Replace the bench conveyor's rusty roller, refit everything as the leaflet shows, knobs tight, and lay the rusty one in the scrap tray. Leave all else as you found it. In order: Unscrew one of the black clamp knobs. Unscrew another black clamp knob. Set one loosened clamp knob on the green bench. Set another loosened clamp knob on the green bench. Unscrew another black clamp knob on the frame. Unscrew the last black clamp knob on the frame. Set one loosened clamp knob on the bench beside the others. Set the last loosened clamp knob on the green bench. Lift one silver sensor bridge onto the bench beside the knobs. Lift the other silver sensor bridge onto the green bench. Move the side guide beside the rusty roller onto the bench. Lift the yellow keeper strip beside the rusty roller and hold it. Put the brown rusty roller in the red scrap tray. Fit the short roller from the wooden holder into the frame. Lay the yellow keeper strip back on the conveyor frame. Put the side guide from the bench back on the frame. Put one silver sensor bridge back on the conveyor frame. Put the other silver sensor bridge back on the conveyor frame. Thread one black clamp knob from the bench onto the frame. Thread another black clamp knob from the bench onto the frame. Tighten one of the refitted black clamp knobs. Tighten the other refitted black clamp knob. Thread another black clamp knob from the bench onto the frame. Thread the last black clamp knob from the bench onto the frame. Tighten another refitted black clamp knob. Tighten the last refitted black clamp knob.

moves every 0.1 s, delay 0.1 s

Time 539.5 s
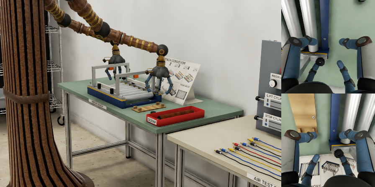C514 R531666947493599510519492598109t500441679i559500679m504570680r441500679e436562940 L456666999507599490402509518110t500560679i559500679m494430680r440500679e355554999

R496499472m494488499e501503497 L472499500m508512499e480499504
R480499473m497488499e485506502 L472499518m506515499e483496505
R473499489m501496500e478506505 L487499528m502515498
R475500513m503500500e480501507 L511500528m500511499
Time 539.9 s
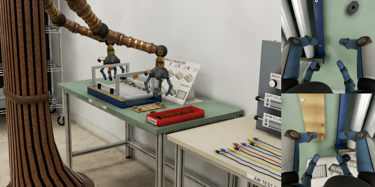C514 R527666936494599510520491597099t500441679i559500679m496559679r441500679e433564939 L445666999507599490402509520101t500560679i559500679m506439679r440500679e345554999

R484501521e488497506 L521500517m496502500
R494501511m502503500 L513499505m495497501
Lm495494501
hold
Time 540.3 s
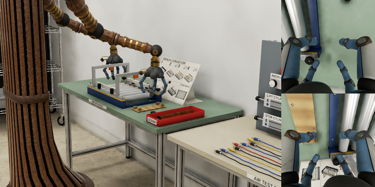C514 R521666943493599510520492598098t500441679i559500679m501559678r441500679e426564942 L451666999506599489402508519098t500560679i559500679m501442679r440500679e353553999

Rm499502501
hold
hold
L499500500
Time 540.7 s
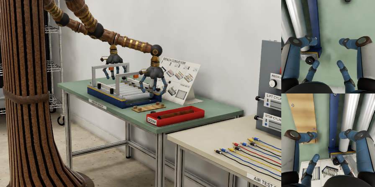C514 R520666942493599510520492598100t500441679i559500679m500561679r441500679e426564942 L451666999507599490402508519099t500560679i559500679m500441679r440500679e352553999

Rm499499500
hold
hold
R506500508 L508499493
R512500516m499499499 L517499486
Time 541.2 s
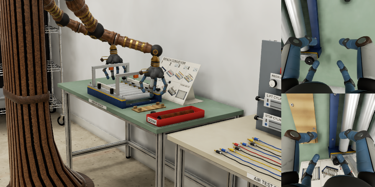C514 R521666942493599510520491598100t500441679i559500679m501560679r441500679e426564942 L451666999507599490402508519099t500560679i559500679m500441679r440500679e352553999

R518500514m497503500 L516499481
R521499506m494504500 L508499479m504496501
R521498496m490504500 L499499477m505495501
R517498486m489500500e520497494 L490500477m513496501e492502501
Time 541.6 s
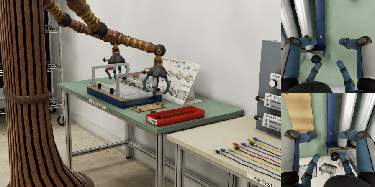C514 R528666949492599510519492598103t500441679i559500679m506564679r441500679e435562940 L456666999507599490402509518101t500560679i559500679m489439678r440500679e355554999

R511498477m491495499e514499494 L480500481m516502500e486501503
R503498473m495492499e507503495 L473499491m516511499
R487498474m500493500e492506499 L472499509m508515499
R474499481m503498500e479507503 L478499525m502511499
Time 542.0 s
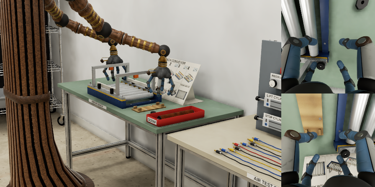C514 R532666940493599510520492598102t500441679i559500679m496562678r441500679e438562939 L450666999507599490402508519107t500560679i559500679m504433679r440500679e349554999

R473500502m504500500e478504506 L500500528m496504500
R480501521e484499507 L522500521m494500500
R496501526m502500500e499495504 L529500504m495498500
R510501521m501503501e514494500 L525499489
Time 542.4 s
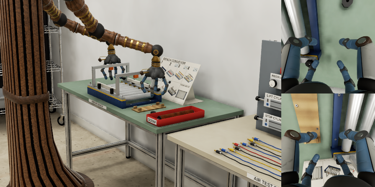C514 R521665941494599510520491598097t500441679i559500679m499557678r441500679e427564942 L449666999507599489402509519098t500560679i559500679m503442679r440500679e351553999

R517501513m497506502e521494496 L516498480m500498500
R520499505m495506502 L507498478m503496501
R520498496m493505501 L497498477m505496501
R517498487m493499500 L488499478m507499501
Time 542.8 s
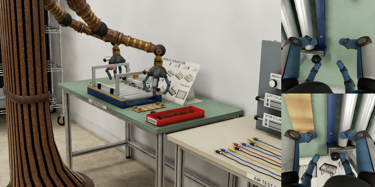C514 R527666949493599510519492598103t500441679i559500679m508563679r441500679e433562941 L457666999506599490402508518100t500560679i559500679m491440678r440500679e357553999

R512498478m492495500 L480499482m509506500
R504499473m491490499 L474499491m510513499
R488499472m494488499e493505500 L471499509m509518498e481499504
R474499479m499493499e480505505 L476499525m504517498e489496504
